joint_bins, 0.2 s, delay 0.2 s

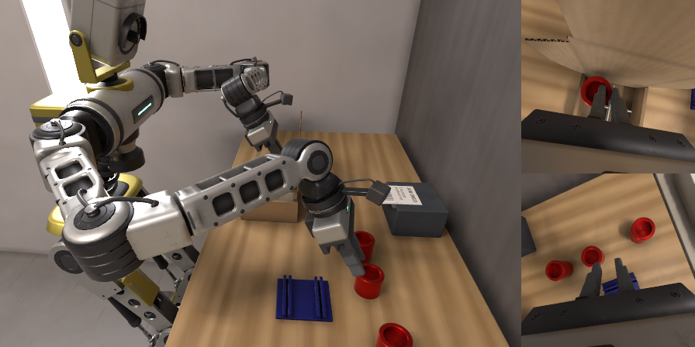R joints 87 51 -78 87 -111 79 43, 591 -306 103, 46 -6 -89, -13 -99 0, 24. L joints 90 18 -81 111 -118 99 89, 448 10 118, 51 0 -86, 0 -100 -1, 11. Torso joints 346. Base. Camera 488 -749 533, -11 85 -51, 99 12 -2

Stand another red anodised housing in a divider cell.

126 123 129 104 125 117 120 55 128 128 128 128 128 128 128 17 128 128 128 128
